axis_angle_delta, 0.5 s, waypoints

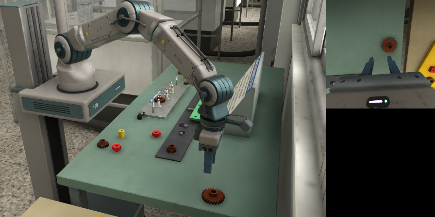R 659 -303 85, -1 0 -100, -1 -100 0, 40. Base. Camera 783 -1083 632, -29 86 -43, 95 31 0

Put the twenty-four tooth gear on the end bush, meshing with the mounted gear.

position: 2.5 -3.7 -3.6; rotation: 0.33 -0.94 0.00 0.5
